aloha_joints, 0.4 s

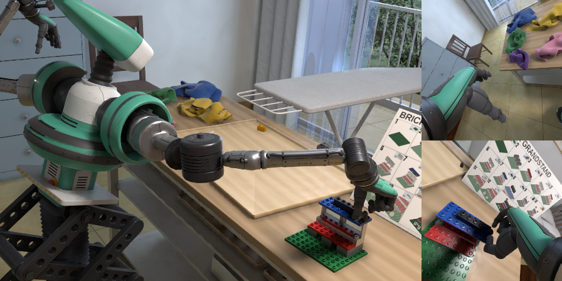R joints 82 107 -61 58 120 -68 -45, 359 -765 100, 2 -1 -100, 99 -11 3, 12, tips 18 28 107, 17 66 108, 6 44 74, -10 41 65, -22 39 59. L joints 115 132 -32 123 111 -110 21, 196 471 289, -2 0 -100, -90 -43 2, 96, tips 15 12 123, 21 -106 124, 4 -106 125, -13 -107 122, -28 -104 102. Torso joints 113. Base. Camera -658 -1230 719, 66 65 -39, 72 -70 5
[2.003, 2.305, -0.557, 2.141, 1.936, -1.923, 0.371, 1.00, 0.015, 0.012, 0.123, 0.021, -0.106, 0.124, 0.004, -0.106, 0.125, -0.013, -0.107, 0.122, -0.028, -0.104, 0.102, 1.423, 1.874, -1.069, 1.013, 2.103, -1.181, -0.779, 0.12, 0.018, 0.028, 0.107, 0.017, 0.066, 0.108, 0.006, 0.044, 0.074, -0.010, 0.041, 0.065, -0.022, 0.039, 0.059, 0.113, 0.000, 0.000, 0.000]

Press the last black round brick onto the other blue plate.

[2.003, 2.305, -0.557, 2.141, 1.936, -1.923, 0.372, 1.00, 0.015, 0.012, 0.123, 0.021, -0.106, 0.124, 0.004, -0.106, 0.125, -0.013, -0.107, 0.122, -0.028, -0.104, 0.102, 1.408, 1.863, -0.996, 0.989, 2.065, -1.231, -0.765, 0.12, 0.018, 0.028, 0.107, 0.018, 0.066, 0.108, 0.006, 0.044, 0.074, -0.010, 0.040, 0.066, -0.022, 0.040, 0.059, 0.113, 0.000, 0.000, 0.000]
